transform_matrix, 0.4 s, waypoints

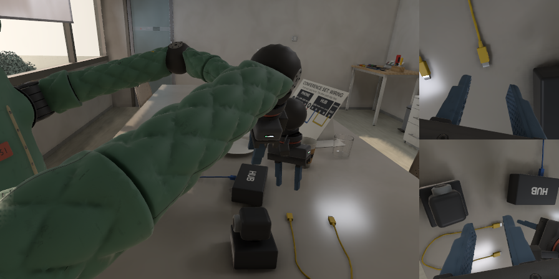R 802 -138 267, -3 42 -91, -6 90 42, 34. L 934 12 103, 6 -8 -100, -80 59 -10, 44. Base. Camera 696 -714 516, 1 93 -36, 100 0 1
right matrix: -0.998 -0.062 -0.032 0.802 -0.070 0.903 0.423 -0.138 0.002 0.424 -0.906 0.267; gripper: 0.034
left matrix: -0.592 -0.803 0.063 0.934 -0.805 0.588 -0.077 0.012 0.025 -0.096 -0.995 0.103; gripper: 0.044
base: 0.000 0.000 0.000

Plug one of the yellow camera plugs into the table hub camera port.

right matrix: -0.998 -0.062 -0.032 0.802 -0.069 0.904 0.423 -0.138 0.002 0.424 -0.906 0.267
left matrix: -0.191 -0.982 -0.004 0.939 -0.982 0.191 0.004 -0.039 -0.004 0.004 -1.000 0.092
